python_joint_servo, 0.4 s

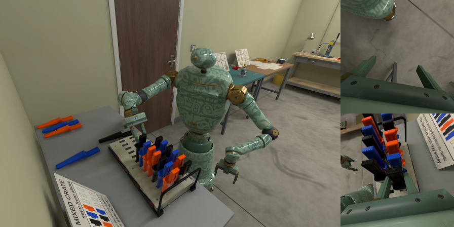R joints 85 17 -44 66 -137 104 -67, 675 -74 978, 20 57 -80, 95 -33 0, 35. L joints 9 55 -32 116 70 -94 68, 339 327 627, 0 0 -100, 0 100 0, 110. Torso joints 228. Base. Camera 1199 371 1515, -76 -42 -49, -51 86 6
right.servo_j([1.480, 0.302, -0.760, 1.148, -2.385, 1.816, -1.166])
right.gripper.move(0.035)
left.servo_j([0.154, 0.959, -0.550, 2.018, 1.229, -1.648, 1.188])
left.gripper.move(0.110)
torso.move(0.228)
base.move(0.000, 0.000, 0.000)

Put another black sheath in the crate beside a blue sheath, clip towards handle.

right.servo_j([1.440, 0.314, -0.758, 1.160, -2.376, 1.790, -1.168])
right.gripper.move(0.030)
